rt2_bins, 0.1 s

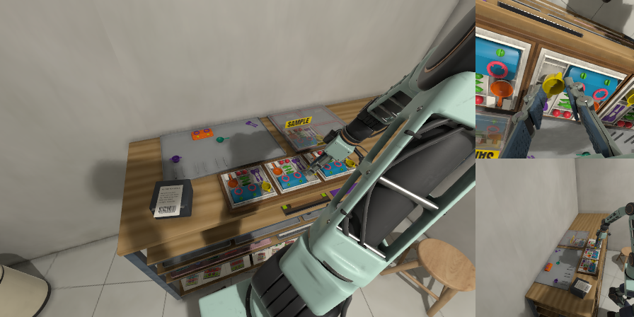R 361 -322 75, 28 19 -94, -56 83 0, 33. Base. Camera -3 108 603, 67 -23 -70, -33 -94 0

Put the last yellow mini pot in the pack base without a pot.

0 128 128 124 128 128 128 204 128 128 128
